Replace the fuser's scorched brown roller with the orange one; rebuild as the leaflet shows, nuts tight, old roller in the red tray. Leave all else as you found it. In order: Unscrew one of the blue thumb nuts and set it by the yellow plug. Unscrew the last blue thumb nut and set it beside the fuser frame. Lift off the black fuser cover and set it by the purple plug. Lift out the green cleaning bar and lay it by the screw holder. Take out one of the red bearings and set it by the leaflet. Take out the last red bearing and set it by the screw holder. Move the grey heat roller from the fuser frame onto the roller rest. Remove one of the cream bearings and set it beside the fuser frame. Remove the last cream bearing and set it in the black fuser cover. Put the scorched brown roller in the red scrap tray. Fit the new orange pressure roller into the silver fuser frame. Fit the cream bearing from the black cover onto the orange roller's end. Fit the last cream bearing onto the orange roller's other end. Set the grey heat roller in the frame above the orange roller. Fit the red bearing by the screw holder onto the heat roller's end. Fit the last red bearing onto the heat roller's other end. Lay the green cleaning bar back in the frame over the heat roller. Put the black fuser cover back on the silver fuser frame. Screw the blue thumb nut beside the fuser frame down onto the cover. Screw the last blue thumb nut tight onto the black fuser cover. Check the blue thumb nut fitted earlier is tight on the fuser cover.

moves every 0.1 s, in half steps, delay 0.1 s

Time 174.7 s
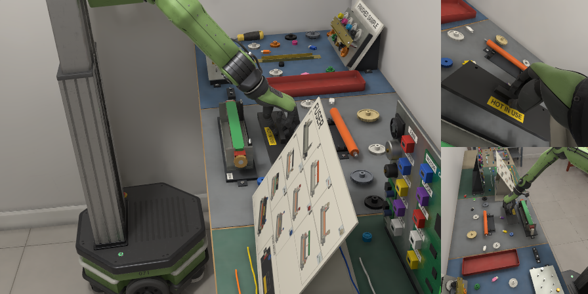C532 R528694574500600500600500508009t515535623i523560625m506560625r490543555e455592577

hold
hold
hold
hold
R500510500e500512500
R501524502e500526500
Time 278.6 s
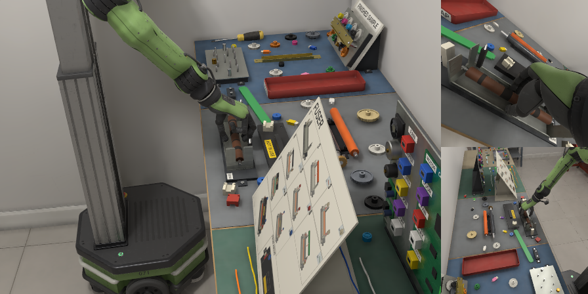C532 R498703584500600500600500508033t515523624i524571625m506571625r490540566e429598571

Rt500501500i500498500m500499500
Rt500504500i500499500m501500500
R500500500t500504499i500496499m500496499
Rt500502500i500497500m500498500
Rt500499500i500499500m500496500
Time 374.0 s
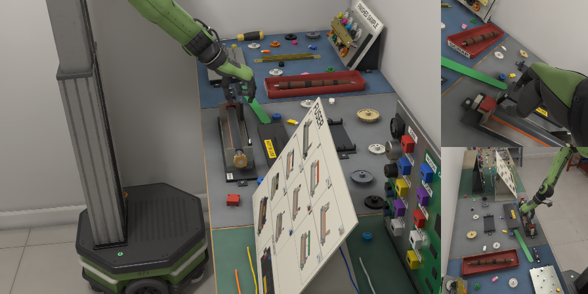C532 R504688605501600502600499507023t514520624i515574625m506543574r490540566e440586572

R523510399503506501500
R515506398501506502500
R510500397501506502500
R505494395501506502500
R498490396503508501500
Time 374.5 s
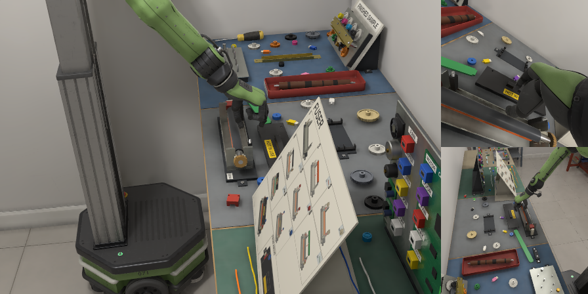C532 R510691578500600504600500501023t514520624i515574625m506543574r490540566e440586572

R493484399503508501500
R487478400501506502500
R482472400501506502500
R477468403501508502500
R473464408501508502500
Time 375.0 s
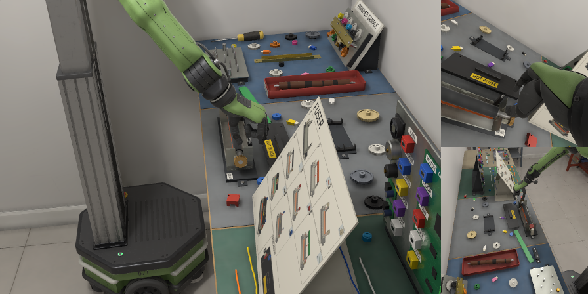C532 R507686550499600507600501495023t514520624i515574625m506543574r490540566e439586571

R468460411498508501500
R463456415498508501500
R462456425501508502500
R467470447498506501500
R476488468498506501500
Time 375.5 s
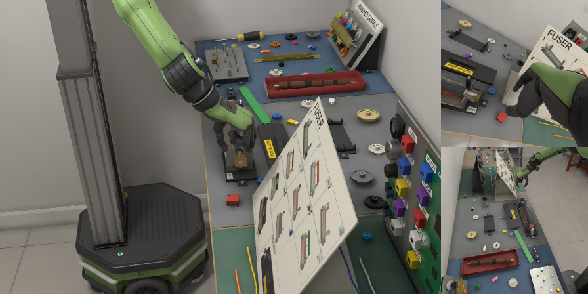C532 R498675526498600508599503487023t514520624i515574625m506543574r490540566e438588571

R488496486
R497498495
hold
hold
R501502502
R501508502e500508500
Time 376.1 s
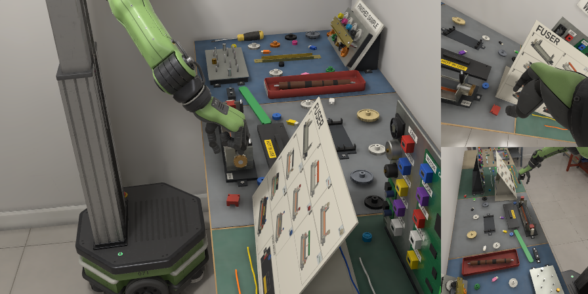C532 R495673521498600507599503485023t514520624i515574625m506543574r490540566e437588571

R500522500e500522500
R500536500e500536500
R502548499e497544499
R502556499e496548500
R500552500e497546499
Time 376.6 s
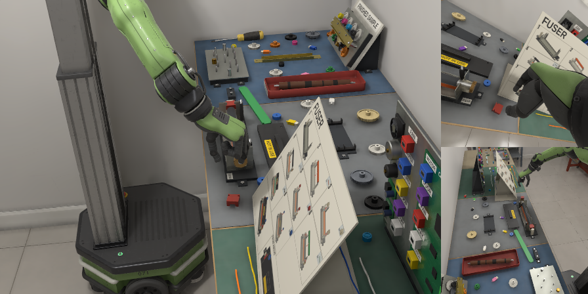C532 R495680522498600507599503485023t514520624i515574625m506543574r490540566e437595571

R501546497e497546499
R501546497e500544500
R501548497e498544501
R502546499e500544500
R502544499e500544500
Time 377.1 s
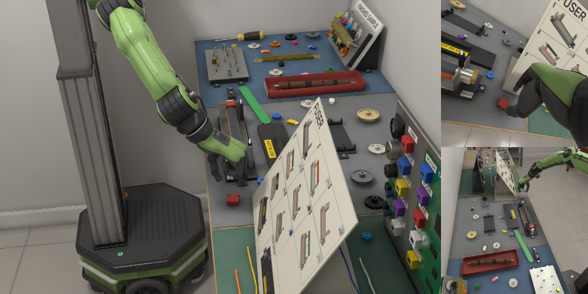C532 R494694522498600506599503484023t514520624i515574625m506543574r490540566e436608571

R504538498e502542499
R501526497e503534501
hold
R500502500
hold
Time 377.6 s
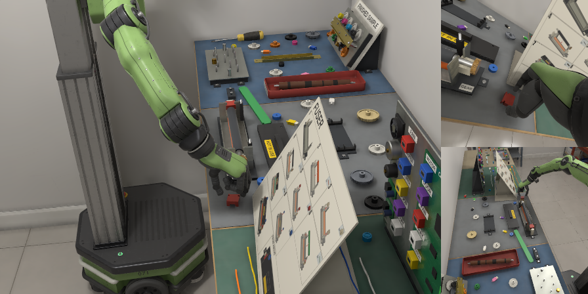C532 R495702521498600507599503485023t514520624i515574625m506543574r490540566e437618571

hold
hold
R501514502495500498500
R502526504489500497500
R502526504489502497500
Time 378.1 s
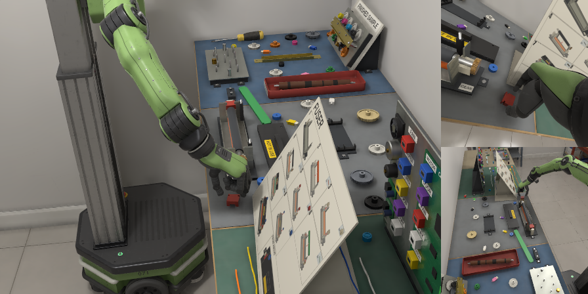C532 R495703522499600505599502485023t514520624i515574625m506543574r490540566e436618571

R502520504492502498500
R501512502
hold
hold
Rt500504500i500496500
Rt500510500i500495500
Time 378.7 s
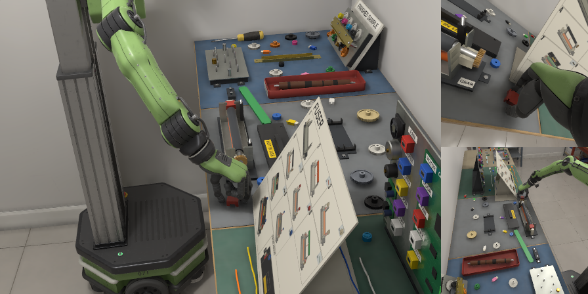C532 R495708522500600499599499484023t514520624i515574625m506543574r490540566e435619571

Rt500504500i500495500
Rt500503500i500495500
Rt500503500i500494500
Rt500503500
Rt500501500i500498499
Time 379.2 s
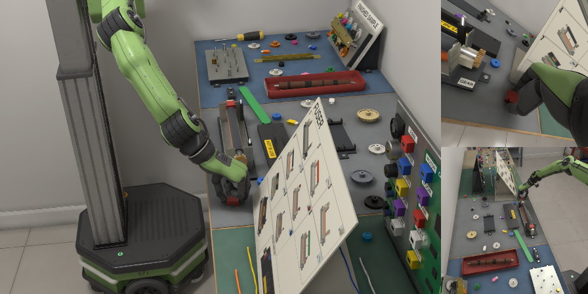C532 R495708522501600499599499484014t515527624i515568626m506543574r490540566e435619571

Rt501504499i501493498m500500499
Rt502510498i502488497m500500497r500500497
Rt502514496i502485496
Ri502487496m500500497r500500497
Rt501515496i502486496m500500497r500500497
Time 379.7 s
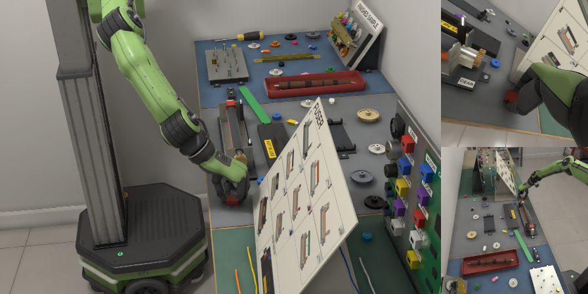C532 R495708522500600499599499484012t515527624i515565625m507544572r490540563e435619571

Rm500500497
Rm500500497r500500497
hold
Rm500500497r500501497
R501492502e500492500
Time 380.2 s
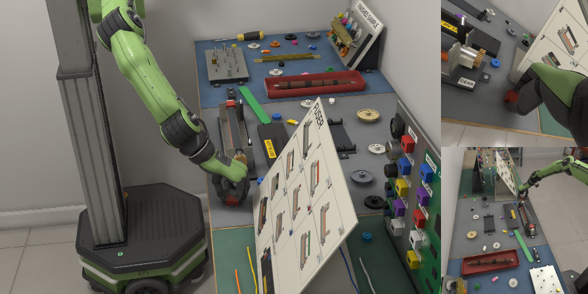C532 R495708522500600499599499484012t515528624i516565625m507544568r490540559e435619571

R501480502e500480500
R500466500m500500497r500501498e500466500
R498454501e503458501
R498444501e504452500
R499446503m500501499r500501499e504452500
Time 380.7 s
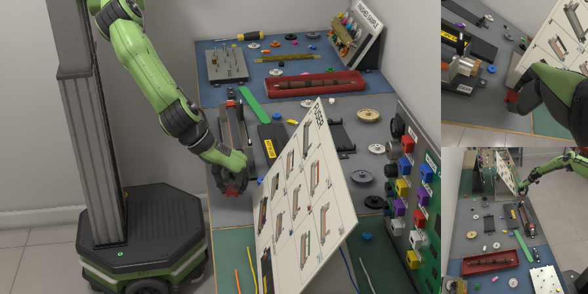C532 R495699522500600500599500484012t515528624i516565625m507544563r490542556e435613571

R499452503e502454499
R497454504e500456500
R497454504e500456500
R499452503e500456500
R499452503e502456499
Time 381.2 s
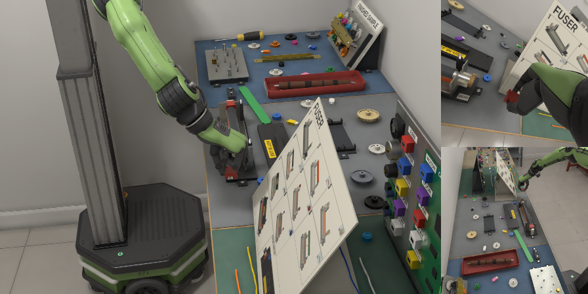C532 R495686522500600500599500484012t515528624i516565625m507545563r490543555e435600571

R499454503e500456500
R497454504e500456500
R497460504e497458499
R497472504e497466499
R498488501
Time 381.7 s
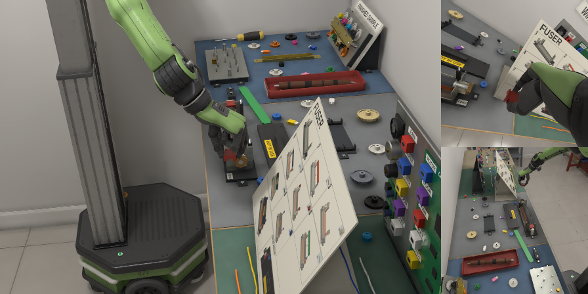C532 R495675522500600500599500484012t515528624i516565625m507545563r490543555e435587571

hold
hold
hold
hold
R506510524503494501500
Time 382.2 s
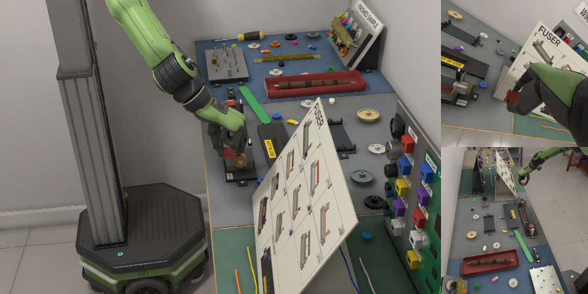C532 R495674522500600499599499484012t515528624i516565625m507545563r490543555e434586571

R511522549504488503500
R513532566504484503500
R514534576504480503500
R515534578503480501500
R512530573499484498500
